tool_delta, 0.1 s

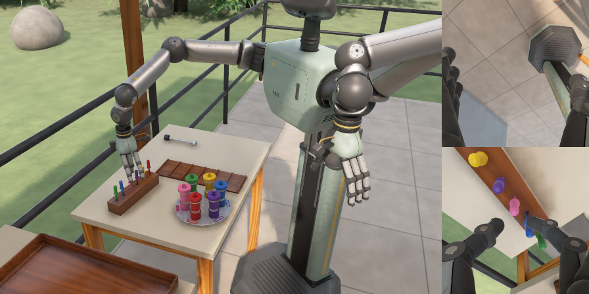R -350 821 1247, 0 100 1, 50 1 -86, 26, tips 0 -23 145, 23 103 129, 0 21 147, -23 102 129. L 289 537 770, 0 100 0, -50 0 86, 126, tips 0 76 145, 23 -74 147, 0 -74 147, -23 -74 147. Base. Camera 974, 1 50 87, 100 -1 0

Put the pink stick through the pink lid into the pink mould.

R500500504500500500501t500500501i500501499m500500500r500500500 L500500500 B500500500
